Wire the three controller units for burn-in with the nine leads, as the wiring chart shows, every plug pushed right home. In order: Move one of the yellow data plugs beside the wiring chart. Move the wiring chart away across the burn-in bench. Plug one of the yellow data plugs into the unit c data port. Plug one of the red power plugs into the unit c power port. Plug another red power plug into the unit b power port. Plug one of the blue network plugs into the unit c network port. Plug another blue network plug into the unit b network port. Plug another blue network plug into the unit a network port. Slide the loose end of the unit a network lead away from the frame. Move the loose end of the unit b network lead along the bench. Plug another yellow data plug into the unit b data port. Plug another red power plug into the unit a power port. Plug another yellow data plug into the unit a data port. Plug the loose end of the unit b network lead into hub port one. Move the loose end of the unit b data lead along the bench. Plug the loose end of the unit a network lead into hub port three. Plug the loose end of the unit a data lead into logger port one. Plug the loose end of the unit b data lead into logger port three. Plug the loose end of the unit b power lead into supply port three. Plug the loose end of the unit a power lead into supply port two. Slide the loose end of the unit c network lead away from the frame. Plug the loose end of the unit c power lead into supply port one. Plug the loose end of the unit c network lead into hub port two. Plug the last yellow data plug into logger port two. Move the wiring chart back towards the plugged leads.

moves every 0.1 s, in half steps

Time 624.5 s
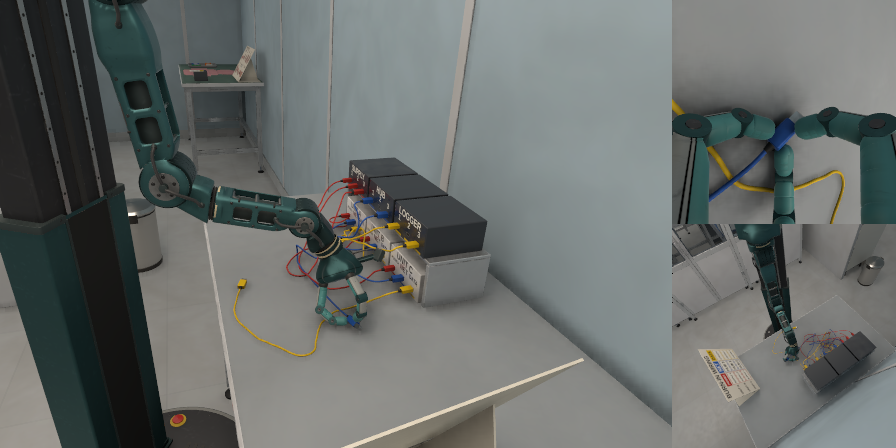C525 R514649443531580448446470421021t500482637i517510637m483510638e424577450

Rt500502497i495497497m505497496
hold
Ri496498497
hold
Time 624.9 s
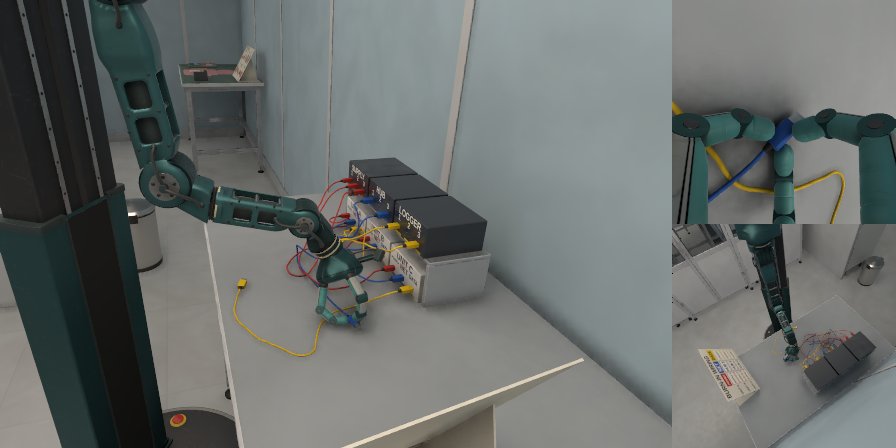C525 R514650443531580448446470421019t500482635i515509634m484509636e424577450

R498504501t500502499i499499500m503498498
Ri498499500
R498502501t500501499i499499500m501499499
R500500500t500500499i499500500m500500501
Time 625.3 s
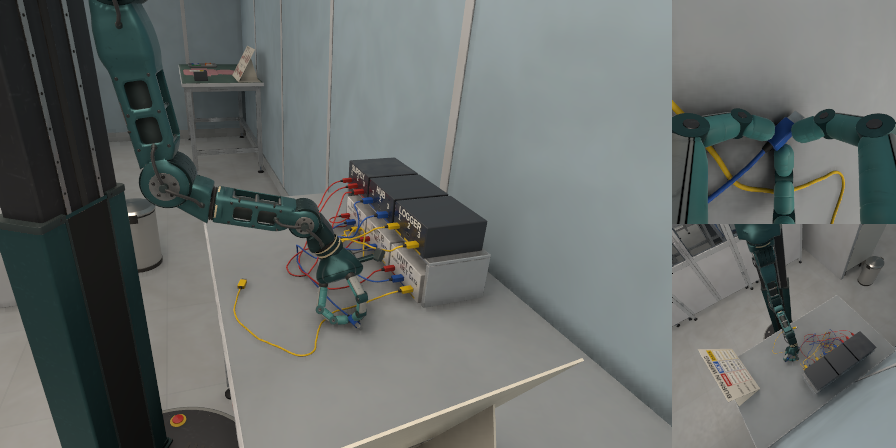C525 R514649443531580448446470421018t500481636i514508634m485509635e424577450

R503498501t500499500i501501500m499501500
R503496503t500498500i502501500m498501500
R506494505506494505500t500497500i503502500m498501500
R506492506514486510500m498501500
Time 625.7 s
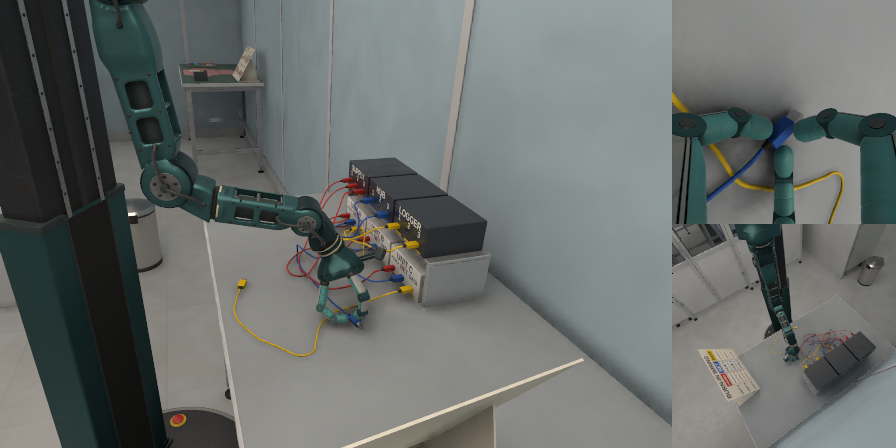C525 R514649444530582451449471419023t500479636i516509634m483510636e425577450

R507492508521478514500m498501500
R505496511524474516500i502501501
R504500511522470518500t500499501i502501502m498501501
R503500510521470521500i502501502
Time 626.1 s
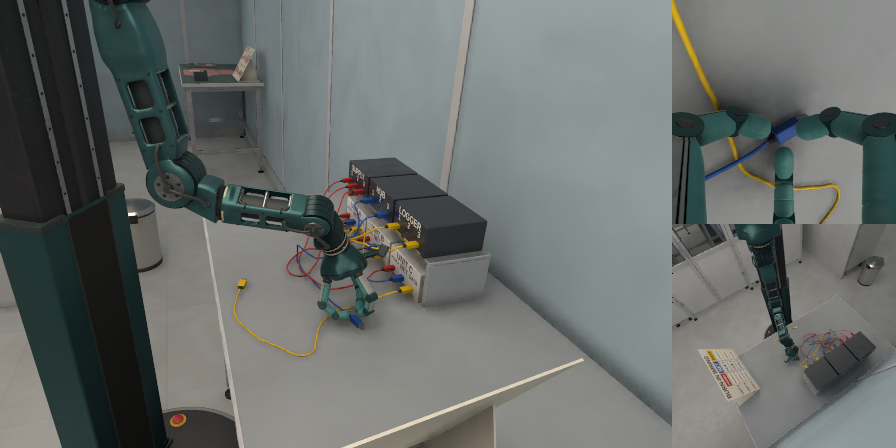C525 R515648446527592471469480407027t500478636i518511635m481511636e429576449

R503500510521472521500
R502502508520476523500
R502504506520478523500
R501502504518480524500
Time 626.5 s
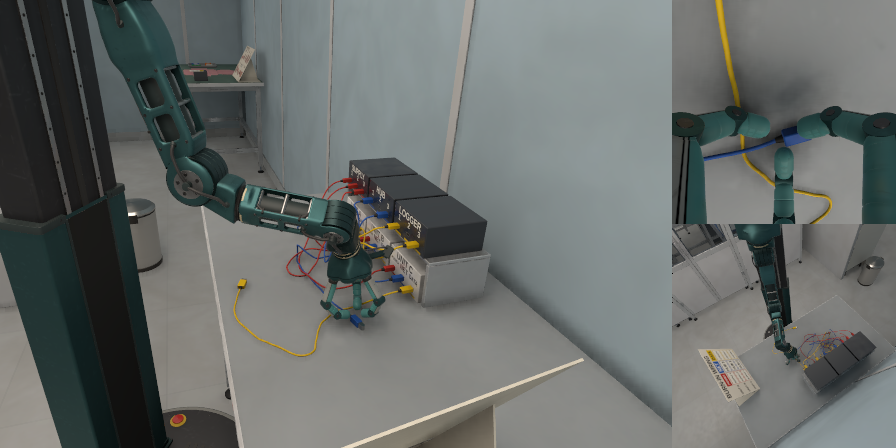C525 R515649449516598488489490401028t500477637i519511636m481511636e439574446

R501502502515484522500
R500502500512490517500
R498502501507494510500
R498502501504498505500
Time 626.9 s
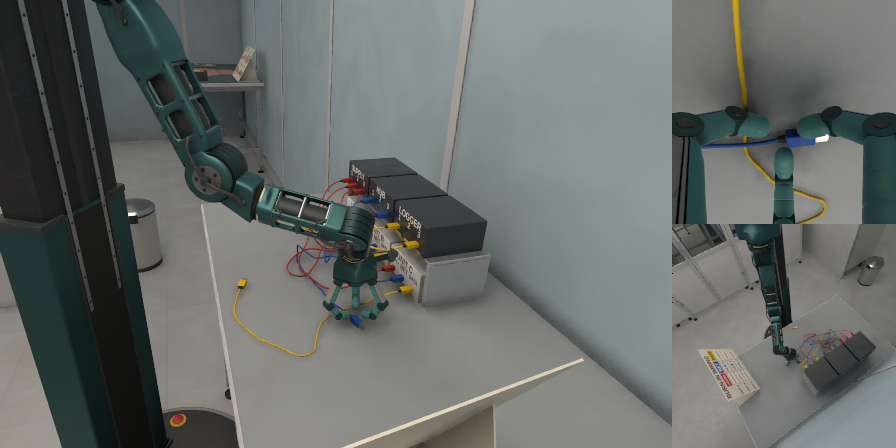C525 R515650449506600496497497400028t500477637i519511636m480511636e448570444

R500500500
hold
hold
hold
hold
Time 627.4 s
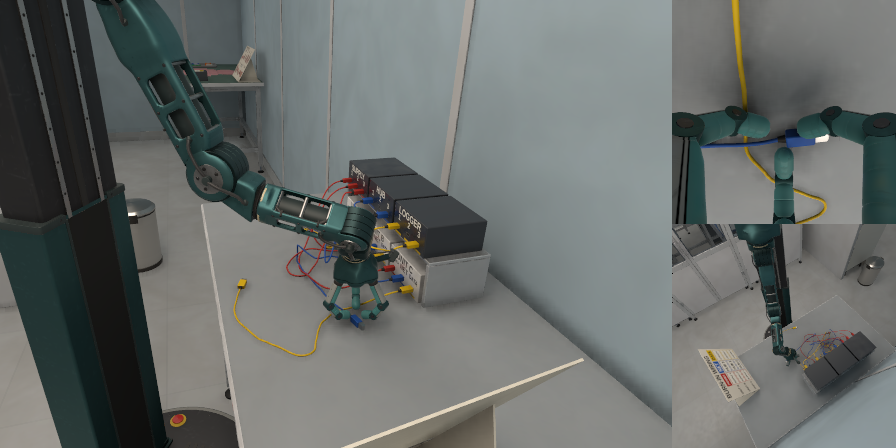C525 R515649449506600496496497400028t500477637i519511636m480511636e449570443

R498506501501496504500
R497510499504492505500
R497508499504492507500
R497506497
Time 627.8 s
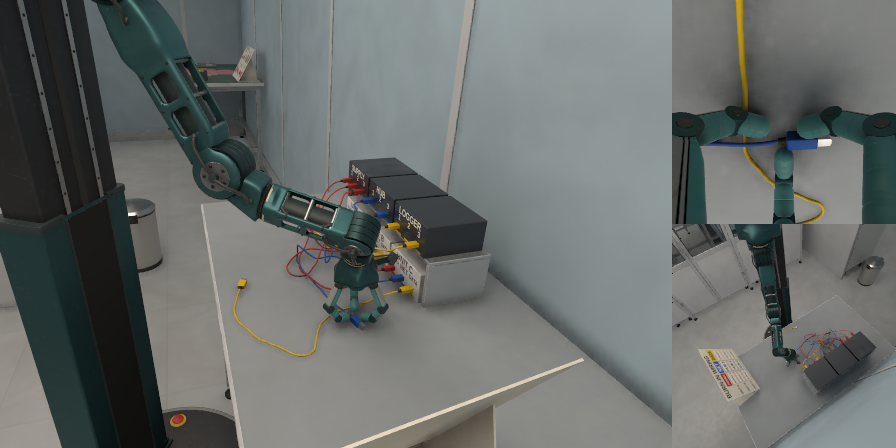C525 R514651449502600499501499400028t500477637i519511636m480511636e453568442

R495502497501502502500
R493496498499508498500
R493492498499512496500
R491492499499512498500
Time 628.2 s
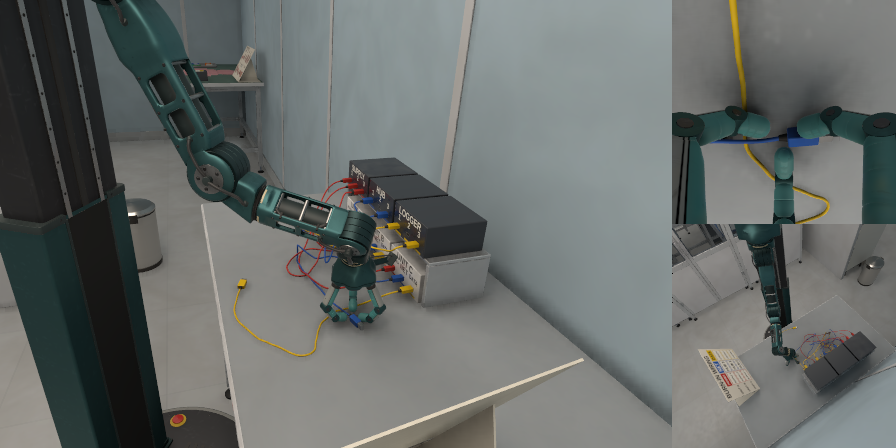C525 R513650448503600498495498400028t500477637i519511636m480511636e450570443

R492492496499512498500
R492494496497514499500
R492496496497520497500i501500500
R491498497496522495500
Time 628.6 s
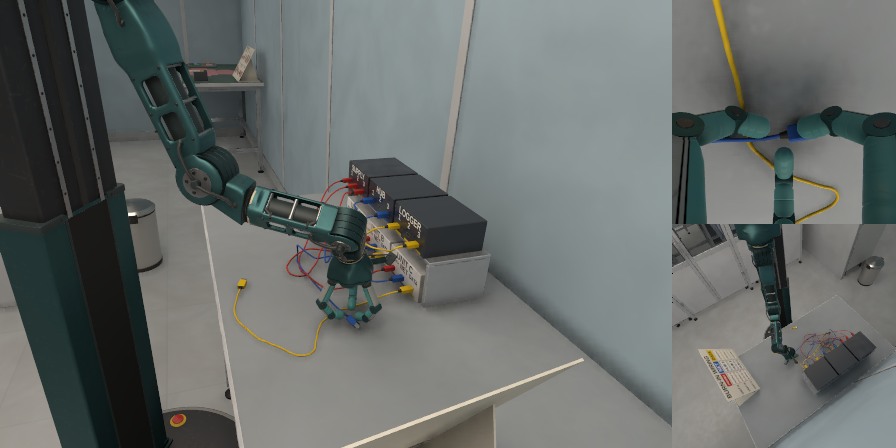C525 R511649448504600496483497402028t500477637i519511636m480511636e445572444

R490500495494522495500
R492502496494520494500
R497502497494520494500
R497502497494522494500
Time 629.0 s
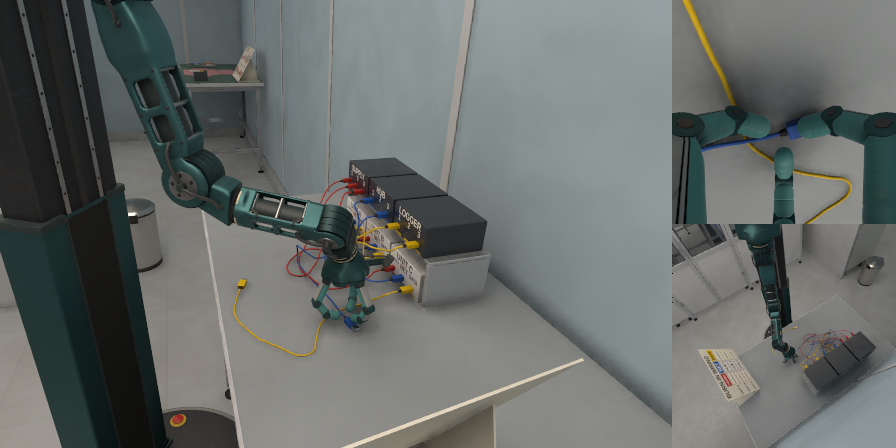C525 R510649446508599491468494405029t500477637i520511636m480511636e438574445

R498502494491520492500
R498502494492516494500
R501500497494508495500
R500500500
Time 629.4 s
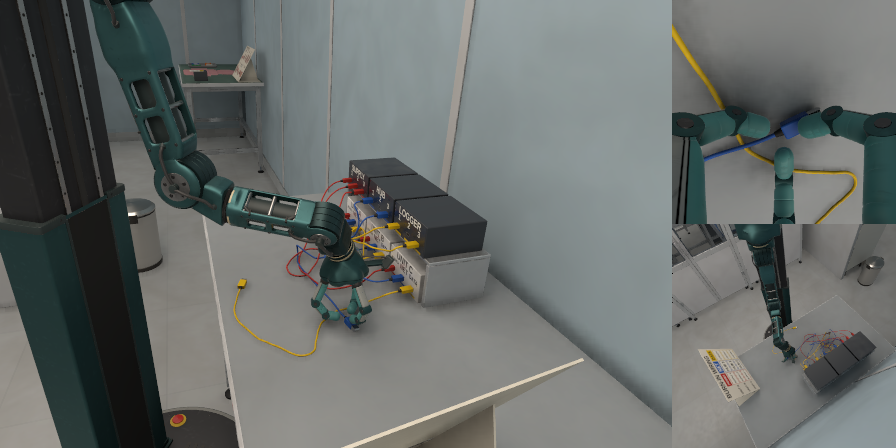C525 R510650446510598486459491409029t500477637i520511636m480511636e434575446

hold
hold
hold
R503502497494506495500
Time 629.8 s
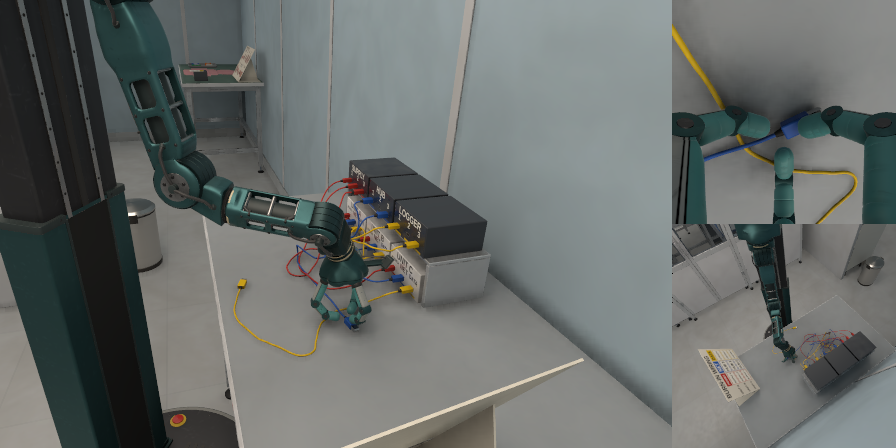C525 R510650445511598486459491409029t500477637i520511636m480511636e433575446

R505502494487512492500
R504504492484512490500
R503504491484510490500t500503500i498499500m502499500
R503504491487508492500t500502499i498499499m502499499
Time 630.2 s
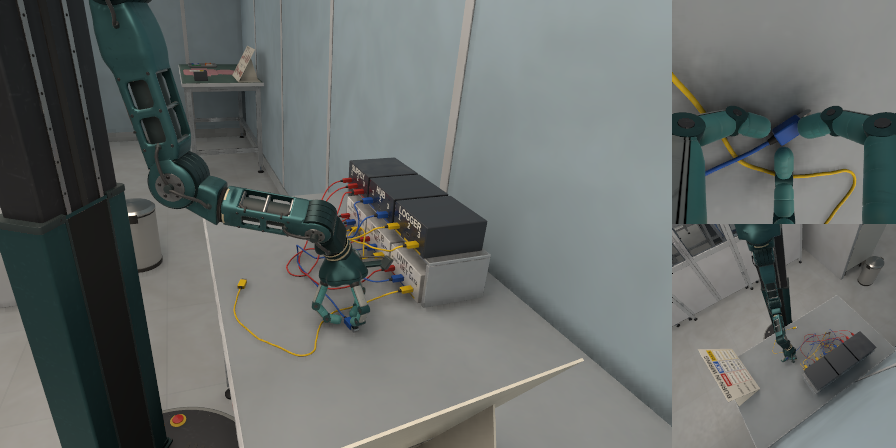C525 R511650443515595474450485414027t500478637i519511636m481511636e430576448

R504502492487506493500t500502500i499499500m502499500
R503500495490504495500t500501499i498499499m502499499
R501500497492502494500t500504498i495497497m505497497
Rt500501500i499499500m501499500
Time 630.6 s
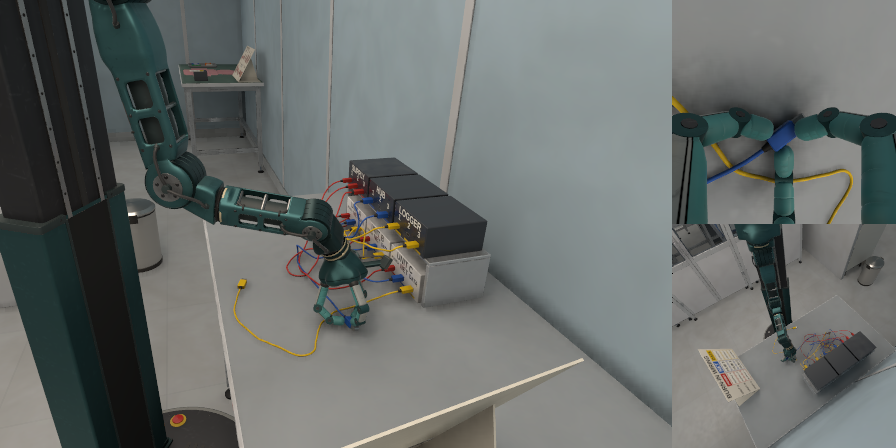C525 R512650442519593467448481417021t500481635i516509635m484509635e428576448

R500500500t500502499i497498499m504498498
hold
hold
Rt500502499i497498498m503498498
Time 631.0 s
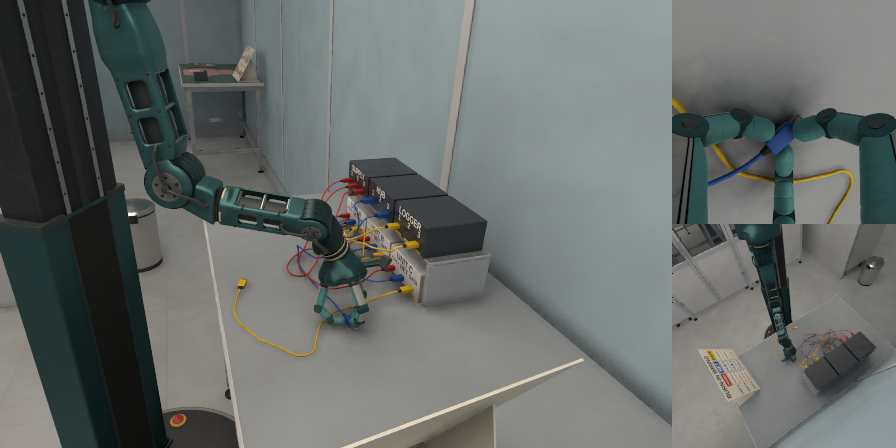C525 R512650442519593467448481417019t500482635i516509635m485509635e428576448

Rm504498498
Rt500503500i496498498m505497498
hold
Rt500503499i496498498
